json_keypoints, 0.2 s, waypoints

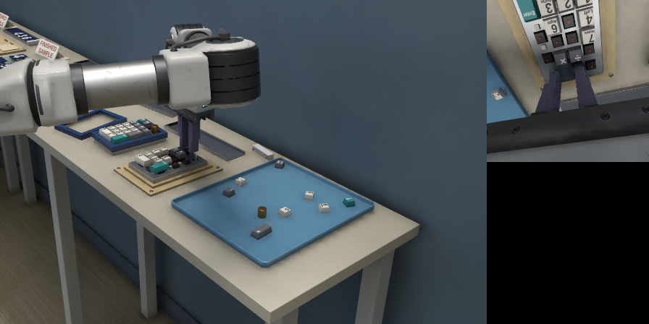R 682 265 51, 0 1 -100, -23 97 1, 21. Base. Camera 225 -798 593, 43 78 -45, 88 -47 3
{"arm": {"points": [681.6, 264.1, 171.1, 686.4, 245.1, 50.9, 676.9, 285.0, 51.2]}, "base": [0.0, 0.0, 0.000]}

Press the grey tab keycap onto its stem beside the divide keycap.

{"arm": {"points": [684.5, 260.6, 184.8, 688.9, 240.2, 64.8, 679.8, 280.4, 64.7]}, "base": [0.1, 0.1, 0.000]}
